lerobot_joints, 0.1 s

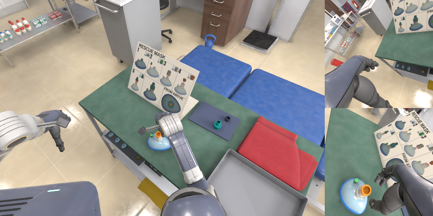R joints 39 29 -46 108 17 -89 11, 507 -198 124, 1 0 -100, 100 8 1, 39, tips 16 19 124, 24 73 126, 7 74 125, -10 42 58, -22 41 52. L joints 37 83 -51 119 62 -115 61, 431 145 331, 0 0 -100, -100 0 0, 96, tips 15 12 123, 21 -106 124, 4 -106 125, -13 -107 122, -28 -104 102. Torso joints 612. Base. Camera 42 -163 888, 61 -6 -79, -16 -99 -5
{"right_j1.pos": 39.4, "right_j2.pos": 28.5, "right_j3.pos": -46.3, "right_j4.pos": 107.7, "right_j5.pos": 16.7, "right_j6.pos": -88.9, "right_j7.pos": 11.0, "right_grip.pos": 41, "right_thumb_x.pos": 15.9, "right_thumb_y.pos": 18.9, "right_thumb_z.pos": 124.3, "right_index_x.pos": 24.5, "right_index_y.pos": 73.1, "right_index_z.pos": 125.6, "right_middle_x.pos": 6.5, "right_middle_y.pos": 73.5, "right_middle_z.pos": 124.9, "right_ring_x.pos": -9.7, "right_ring_y.pos": 41.5, "right_ring_z.pos": 57.6, "right_little_x.pos": -22.0, "right_little_y.pos": 40.9, "right_little_z.pos": 52.4, "left_j1.pos": 37.2, "left_j2.pos": 82.5, "left_j3.pos": -51.3, "left_j4.pos": 118.6, "left_j5.pos": 61.8, "left_j6.pos": -115.4, "left_j7.pos": 60.9, "left_grip.pos": 100, "left_thumb_x.pos": 15.0, "left_thumb_y.pos": 12.0, "left_thumb_z.pos": 123.1, "left_index_x.pos": 21.1, "left_index_y.pos": -105.7, "left_index_z.pos": 124.2, "left_middle_x.pos": 4.0, "left_middle_y.pos": -106.2, "left_middle_z.pos": 125.3, "left_ring_x.pos": -12.6, "left_ring_y.pos": -106.9, "left_ring_z.pos": 121.5, "left_little_x.pos": -28.2, "left_little_y.pos": -104.4, "left_little_z.pos": 102.2, "t1.pos": 612.0, "forward.pos": 0.0, "left.pos": 0.0, "turn_left.pos": 0.0}

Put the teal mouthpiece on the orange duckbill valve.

{"right_j1.pos": 47.4, "right_j2.pos": 30.6, "right_j3.pos": -44.0, "right_j4.pos": 104.3, "right_j5.pos": 24.2, "right_j6.pos": -87.2, "right_j7.pos": 1.3, "right_grip.pos": 54, "right_thumb_x.pos": 15.0, "right_thumb_y.pos": 13.6, "right_thumb_z.pos": 124.2, "right_index_x.pos": 24.4, "right_index_y.pos": 79.9, "right_index_z.pos": 125.5, "right_middle_x.pos": 6.5, "right_middle_y.pos": 80.3, "right_middle_z.pos": 124.8, "right_ring_x.pos": -9.8, "right_ring_y.pos": 40.6, "right_ring_z.pos": 62.3, "right_little_x.pos": -21.0, "right_little_y.pos": 38.9, "right_little_z.pos": 58.4, "left_j1.pos": 37.1, "left_j2.pos": 82.6, "left_j3.pos": -51.2, "left_j4.pos": 118.6, "left_j5.pos": 61.9, "left_j6.pos": -115.5, "left_j7.pos": 60.9, "left_grip.pos": 100, "left_thumb_x.pos": 15.0, "left_thumb_y.pos": 12.0, "left_thumb_z.pos": 123.1, "left_index_x.pos": 21.1, "left_index_y.pos": -105.7, "left_index_z.pos": 124.2, "left_middle_x.pos": 4.0, "left_middle_y.pos": -106.2, "left_middle_z.pos": 125.3, "left_ring_x.pos": -12.6, "left_ring_y.pos": -106.9, "left_ring_z.pos": 121.5, "left_little_x.pos": -28.2, "left_little_y.pos": -104.4, "left_little_z.pos": 102.2, "t1.pos": 611.4, "forward.pos": 0.1, "left.pos": 0.0, "turn_left.pos": 0.0}
